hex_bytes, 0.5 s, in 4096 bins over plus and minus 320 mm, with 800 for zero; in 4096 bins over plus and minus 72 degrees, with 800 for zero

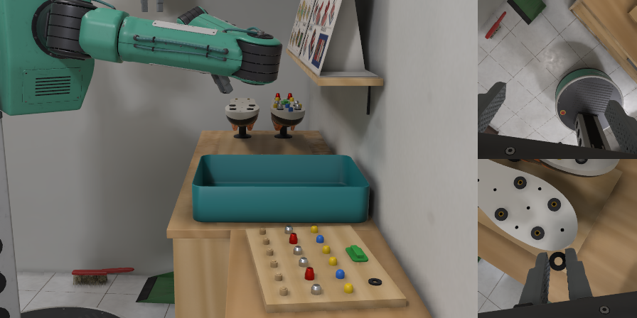R -39 215 1681, 39 87 31, 62 0 -79, 18. L -298 -6 2098, 0 100 0, 55 0 -84, 110. Base. Camera 431, 0 24 97, 100 0 0

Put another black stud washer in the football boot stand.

9E753A91C7E07F7833FFF7FF7FB801800800800000800800800
